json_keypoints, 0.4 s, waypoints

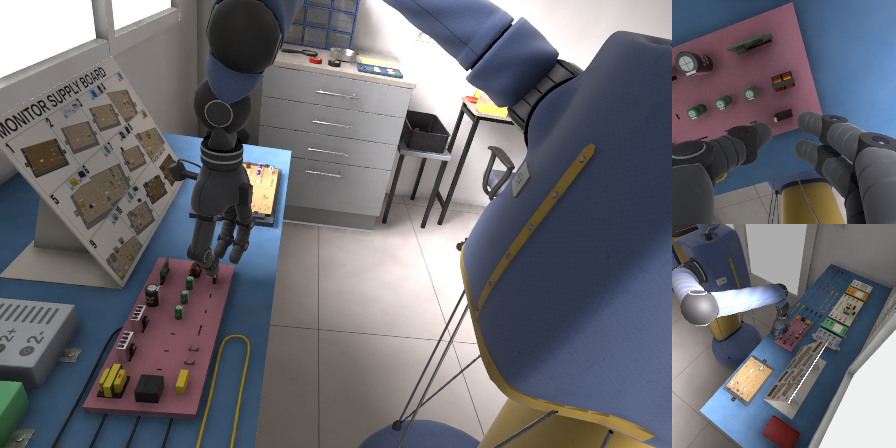R 608 22 69, -1 -1 -100, -23 -97 1, 23, tips 0 -23 177, 15 22 178, -15 22 178. Camera 428 577 531, 0 -84 -53, -98 -11 17
{"arm": {"points": [608.7, 22.2, 188.6, 612.9, 42.3, 68.5, 603.0, 0.9, 68.8], "thumb": [0.0, -23.2, 176.8], "index": [15.2, 21.8, 178.1], "middle": [-15.2, 21.8, 177.9]}}

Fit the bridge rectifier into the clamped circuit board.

{"arm": {"points": [606.4, 22.7, 160.2, 611.8, 42.6, 40.1, 601.6, 1.8, 40.3], "thumb": [0.0, -22.7, 176.7], "index": [15.2, 21.9, 178.1], "middle": [-15.2, 21.4, 177.9]}}
